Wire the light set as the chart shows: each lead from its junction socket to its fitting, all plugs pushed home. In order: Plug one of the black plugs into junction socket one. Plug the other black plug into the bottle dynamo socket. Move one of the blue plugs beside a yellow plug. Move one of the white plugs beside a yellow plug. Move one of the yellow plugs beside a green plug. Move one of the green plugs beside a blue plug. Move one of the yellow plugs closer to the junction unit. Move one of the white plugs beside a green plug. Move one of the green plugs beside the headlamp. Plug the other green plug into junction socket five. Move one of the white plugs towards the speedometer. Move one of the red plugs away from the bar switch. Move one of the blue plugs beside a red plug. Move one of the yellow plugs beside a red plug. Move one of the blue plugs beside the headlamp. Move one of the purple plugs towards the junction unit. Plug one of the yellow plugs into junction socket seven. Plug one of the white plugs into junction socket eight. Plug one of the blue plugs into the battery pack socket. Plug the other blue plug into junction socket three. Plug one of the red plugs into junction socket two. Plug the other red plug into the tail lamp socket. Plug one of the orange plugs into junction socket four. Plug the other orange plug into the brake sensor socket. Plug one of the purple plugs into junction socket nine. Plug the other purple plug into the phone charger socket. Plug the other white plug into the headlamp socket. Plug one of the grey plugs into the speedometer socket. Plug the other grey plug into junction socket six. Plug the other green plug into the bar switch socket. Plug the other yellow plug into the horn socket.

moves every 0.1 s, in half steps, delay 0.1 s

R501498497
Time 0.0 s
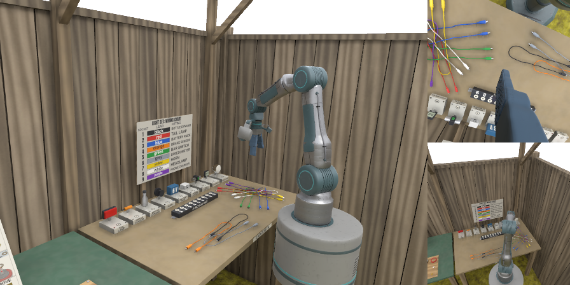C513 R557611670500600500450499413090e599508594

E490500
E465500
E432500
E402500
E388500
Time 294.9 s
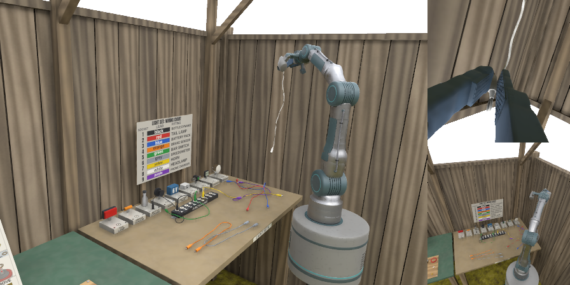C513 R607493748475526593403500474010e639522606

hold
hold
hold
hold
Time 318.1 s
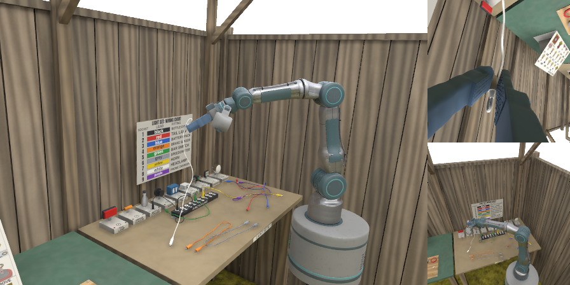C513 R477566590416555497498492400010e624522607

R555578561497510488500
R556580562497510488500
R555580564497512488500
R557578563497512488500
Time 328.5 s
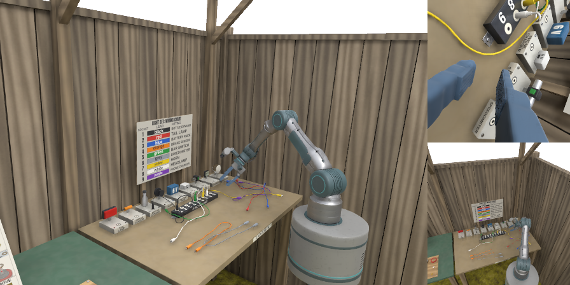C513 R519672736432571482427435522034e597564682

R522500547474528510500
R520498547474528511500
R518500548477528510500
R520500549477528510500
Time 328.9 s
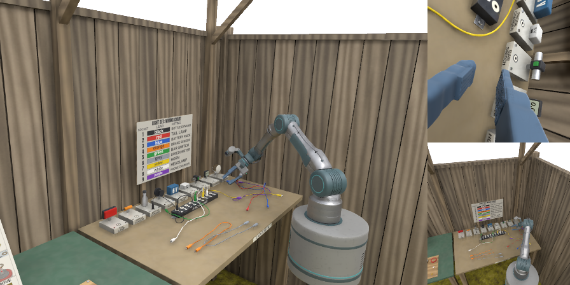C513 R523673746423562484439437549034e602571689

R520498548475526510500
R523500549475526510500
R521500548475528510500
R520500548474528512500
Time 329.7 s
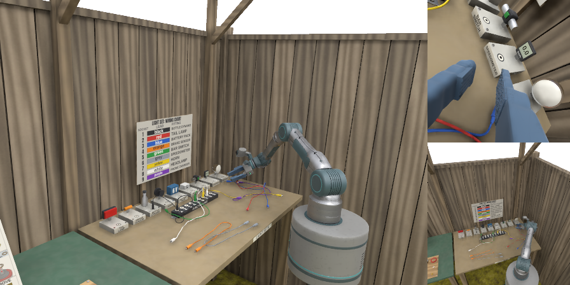C513 R532674768411545497475457587034e610584699

R521500549475528510500
R521502547476528510500
R517510539477528510500
R513518528476528508500
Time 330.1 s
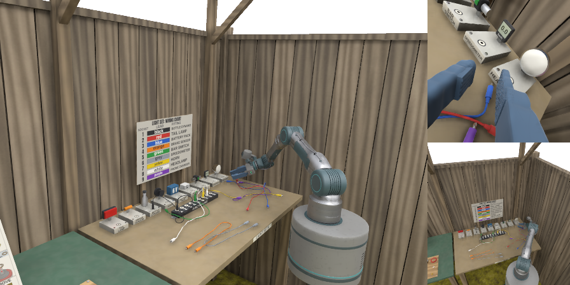C513 R536675779408539507496474596034e614589702

R508522514480522508500
R504520505487516506500
R502512499492508503500
hold
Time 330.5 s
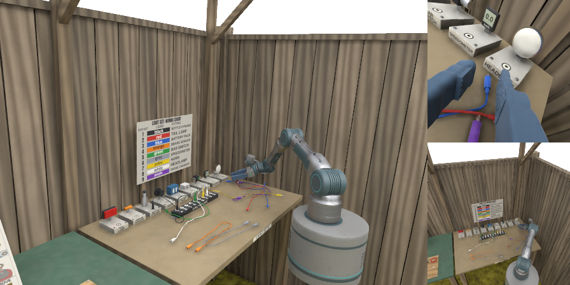C513 R538680782408536515511487599034e615593704

hold
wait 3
R500496496
hold
R498496497
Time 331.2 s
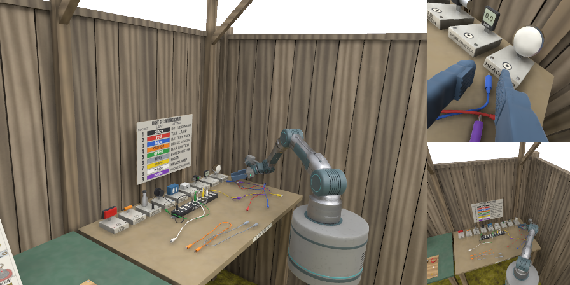C513 R538680782408536515511488599034e614593704

hold
R501496497
R501496497500502500490
R491502500501510502500
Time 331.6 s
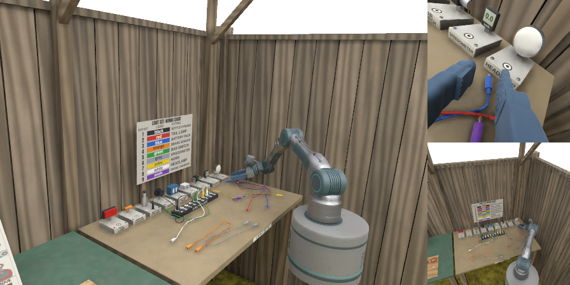C513 R537680782408536515511488599034e614593704

R481512504503520501500
R480520505502524499500
R482522505502522499500
R488522504500514500500
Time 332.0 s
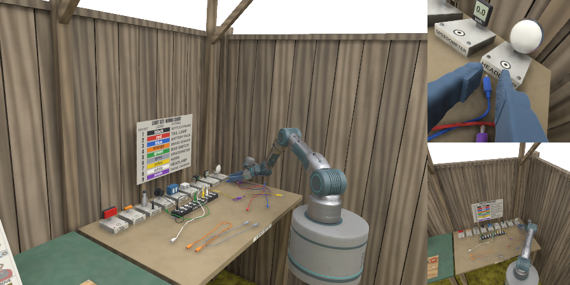C513 R534683784411535527524487596024e611592702

R494522502
R498514501
R502510499
R500510497500500497485
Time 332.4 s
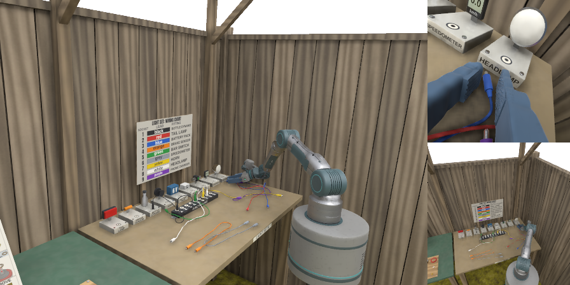C513 R533686784411535531528487595024e609594702

hold
hold
hold
hold
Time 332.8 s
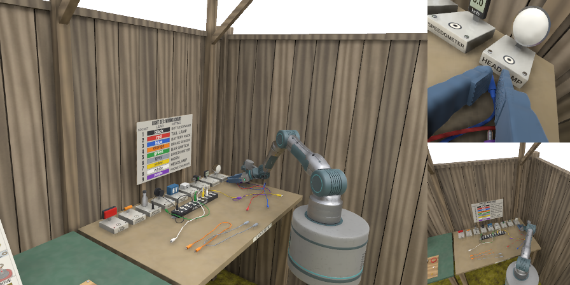C513 R532687784412535530528488595011e609595702

hold
R503506500502502499497
hold
hold
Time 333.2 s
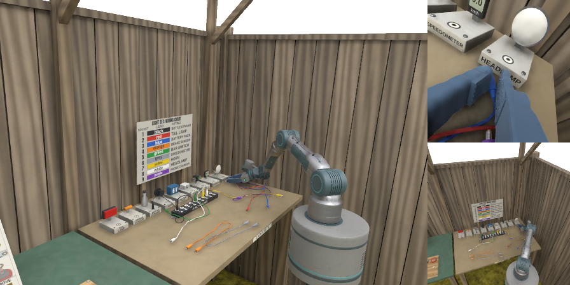C513 R532687784412535531528487595010e609595703

R502496499
R503484497
R503468495502498496500
R504454489503496495495
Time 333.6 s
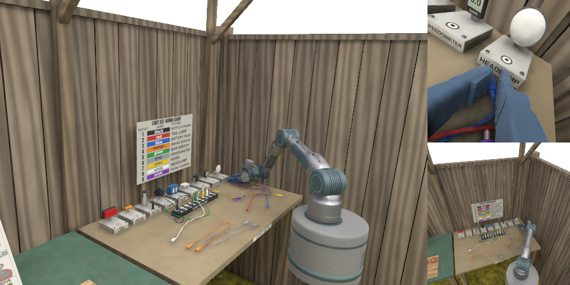C513 R533686784412536531529487595010e609594702

R502446479509492489500
R500446469514488483500
R494448458519484474500
R490456446521482471500
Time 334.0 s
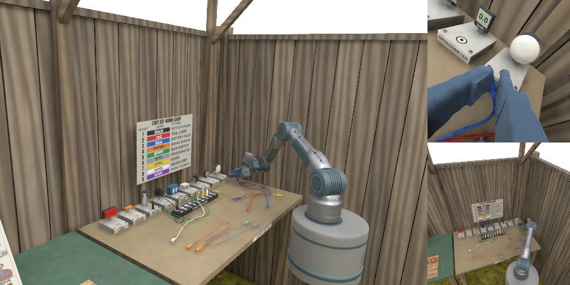C513 R533676780414542529521477595010e609583698

R484462436522480470500
R482468432522480470500
R482470430522480468500
R482470430522480470500
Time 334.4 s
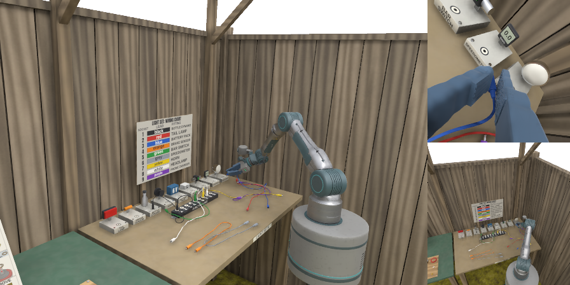C513 R529669767421555526501459591010e606568689

R484468431523480470500
R483468430522480470500
R482468430522480469500
R482468432522480470500
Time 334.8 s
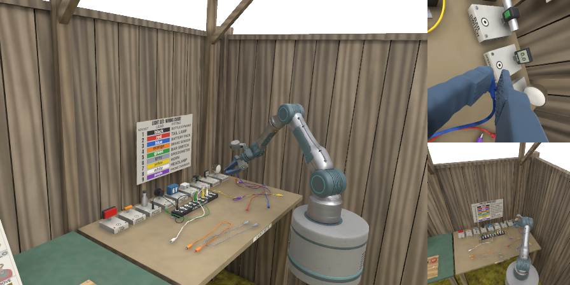C513 R525663753431568526478447582010e603555676

R485468434523482469500
R491468436523482469500
R503462447523480470500
R518458461522480470500
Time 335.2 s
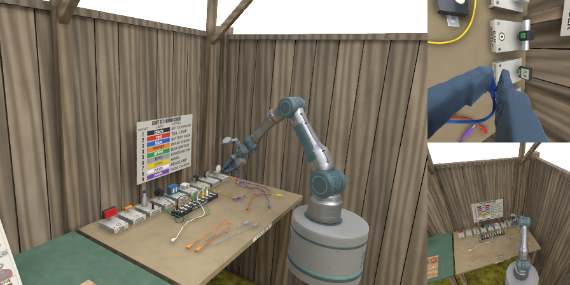C513 R522656739444577529455442567010e601545663

R537452477523480470500
R549450484523480471500
R557446490523482471500
R560446492523482469500
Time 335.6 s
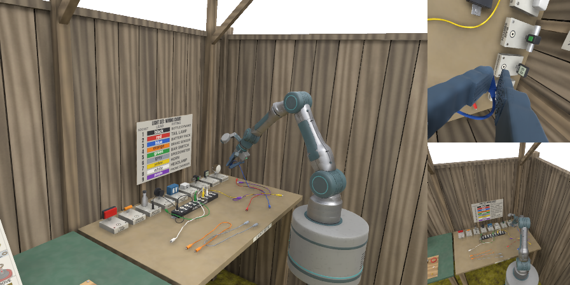C513 R530647735456583536434444549010e605537652

R561446495523482467500
R560446494523480468500
R560446493524480468500
R562446492522482469500
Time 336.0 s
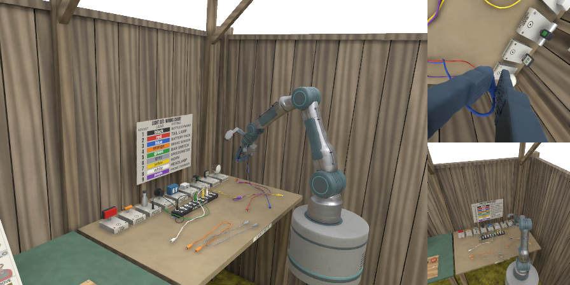C513 R542635734469584545417453530010e611531643

R560444494523482470500
R560444495523482468500
R560444495522482467500
R560444494523482468500
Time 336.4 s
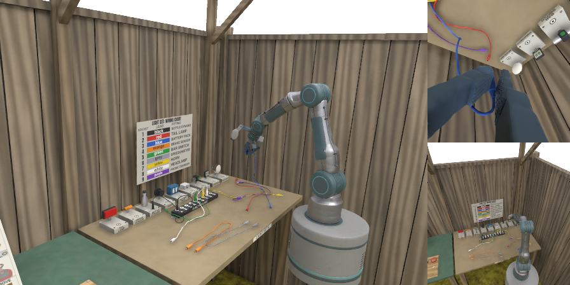C513 R555624733481581555405470511010e619526633

R558444494522482470500
R556442494523482471500
R552430496522484476500
R546414500521486481500
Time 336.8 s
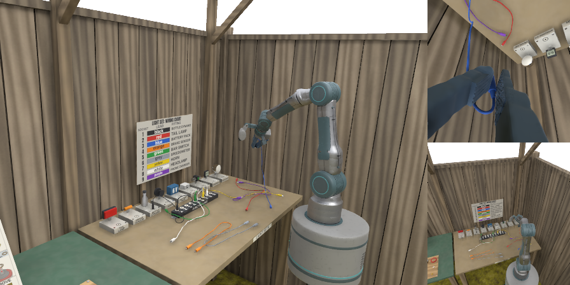C513 R567613732489574566401491494010e626523624

R538380507523486490500
R529348513524486496500
R528322516524488503500
R526312516523488506500
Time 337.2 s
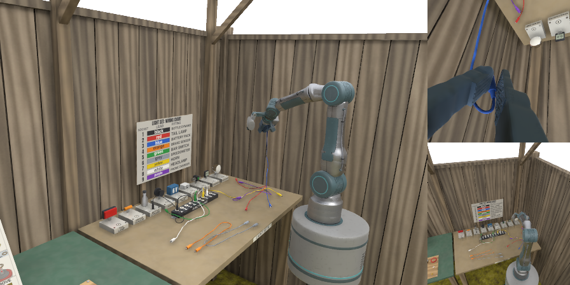C513 R574586734486563576401499483010e636522612

R525306519525488507500
R525304519525486505500
R527304518525486506500
R526304517527486507500
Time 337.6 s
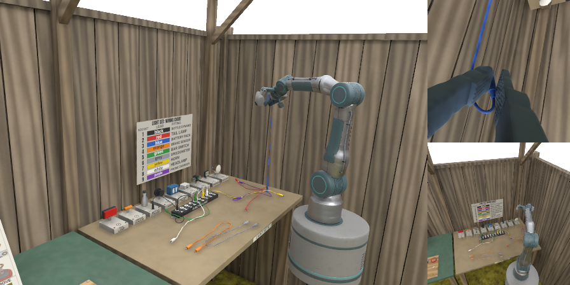C513 R579545738475549584404498473010e642522602

R526304518527488506500
R526310519525488506500
R522336516523490506500
R518370513519492505500
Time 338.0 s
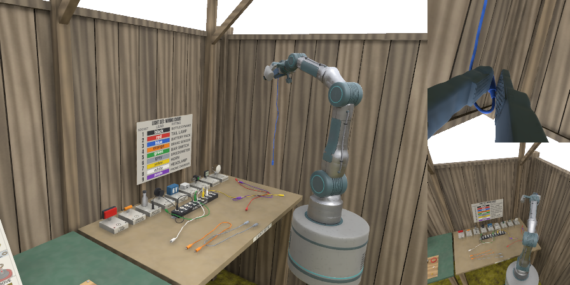C513 R584505741465533588407499463010e640522603

R510424506512494503500
hold
R501498498
hold
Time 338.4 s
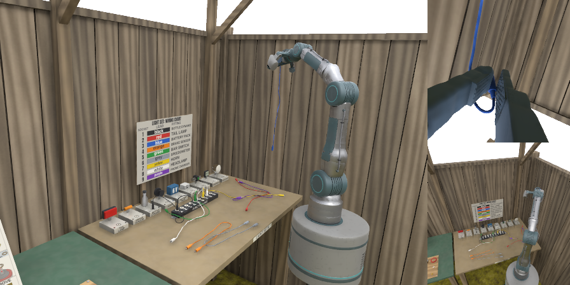C513 R586492743461526588408500460010e638521608

hold
hold
R503500499
hold
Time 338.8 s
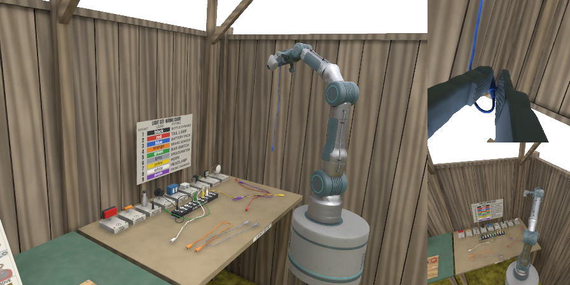C513 R586493743461526588408500460010e639521608

R503500497
hold
hold
hold
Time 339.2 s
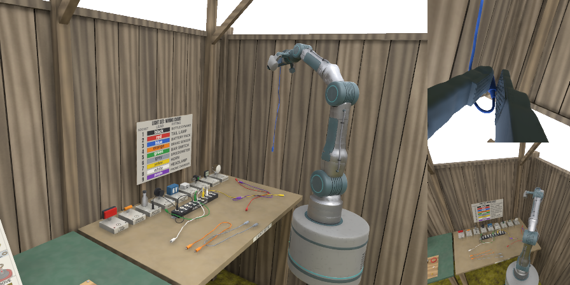C513 R586493743461526588408500460010e639521607

hold
hold
hold
hold
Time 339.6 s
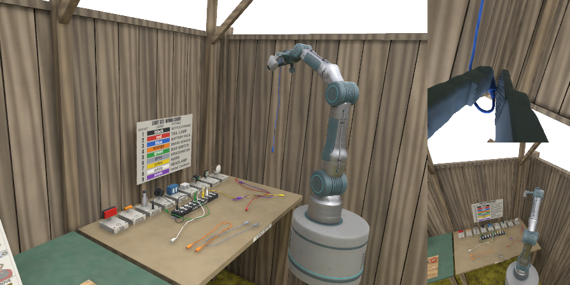C513 R586493743461526588408500460010e639521607

hold
hold
hold
hold
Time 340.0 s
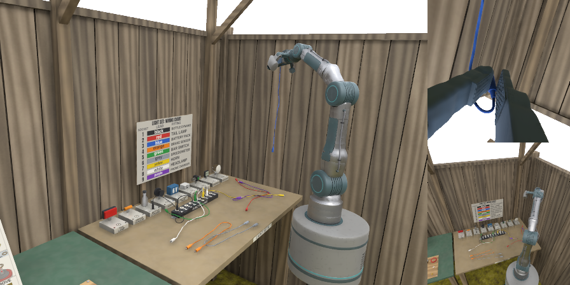C513 R586493743461526588408500460010e639521607

hold
hold
hold
hold
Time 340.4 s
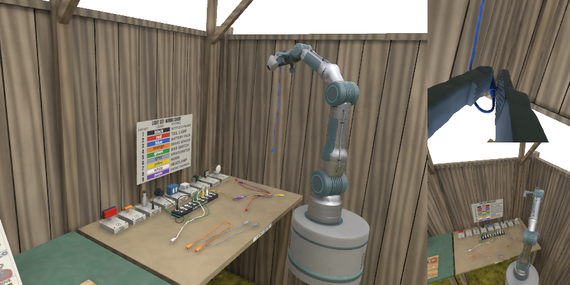C513 R586493743461526588408500460010e639521607

hold
hold
hold
hold
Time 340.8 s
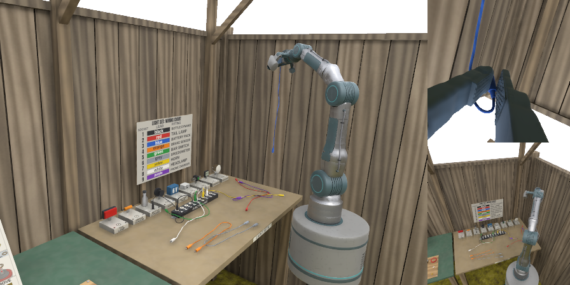C513 R586493743461526588408500460010e639521607

hold
hold
hold
hold
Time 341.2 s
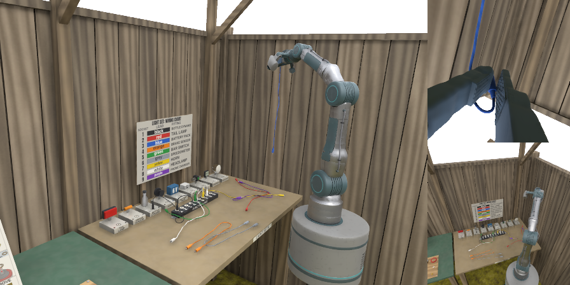C513 R586493743461526588408500460010e639521607

hold
hold
hold
hold
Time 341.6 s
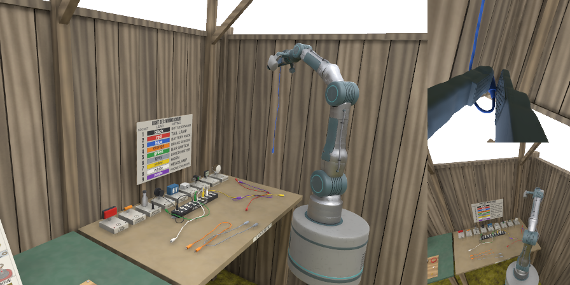C513 R586493743461526588408500460010e639521607

hold
hold
hold
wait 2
R498512469498498499500
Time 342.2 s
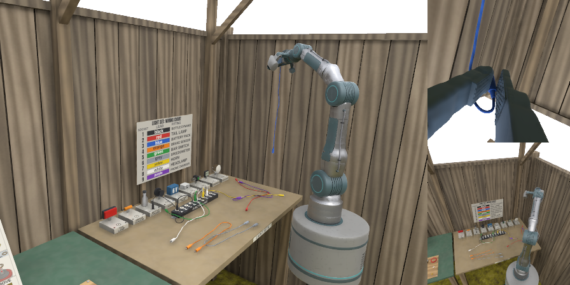C513 R586493743461526588408500460010e639521607

R493526438496496498500
R489538407493494497500
R485548392488492497500
R485556387486492496500
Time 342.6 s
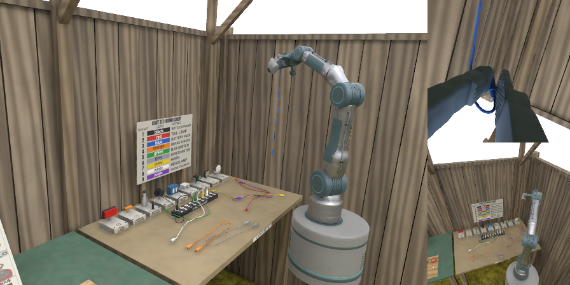C513 R585498732460529587409500458010e643522598

R484558386487492496500
R483556385487492494500
R483556384487490495500
R483556385487490495500
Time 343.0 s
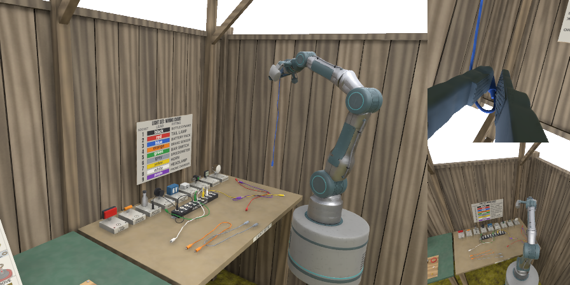C513 R581511709457537582411499454010e654526583

R485558385487490495500
R482558385487490495500
R483556386487490495500
R482554389487490495500
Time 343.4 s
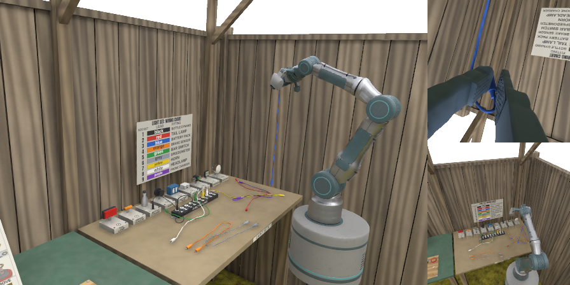C513 R578523685453544576414498448010e673533579

R481554394486490496500
R476556400486490496500
R468562403486490496500
R451570419486490496500
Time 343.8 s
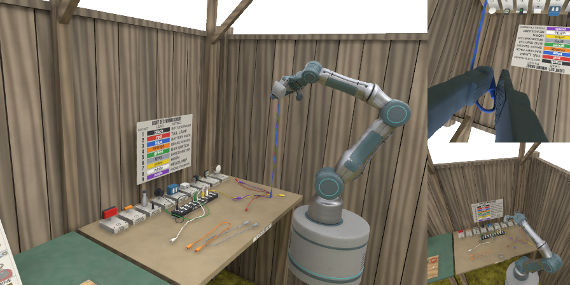C513 R574535663450552569418496444010e691537596

R434580440486490495500
R419586455487492494500
R414590462488492493500
R414592465488490496500
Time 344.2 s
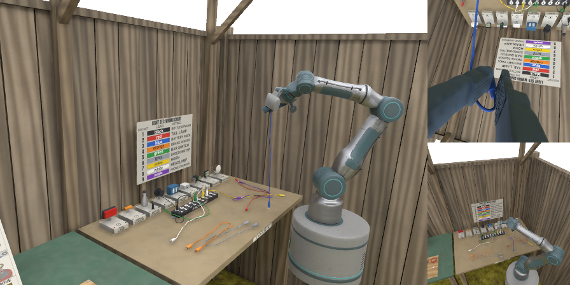C513 R562551649448559562421493439010e687534610

R416590468487490497500
R418588468488490496500
R416590470488490496500
R415590476487490497500
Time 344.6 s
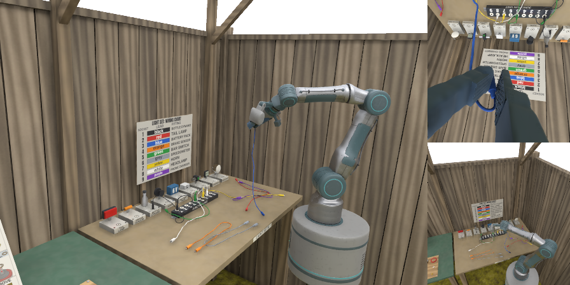C513 R544570643447566553424491435010e673528610

R420588486487490497500
R422584506489490498500
R425582526489490498500
R428582545489492498500
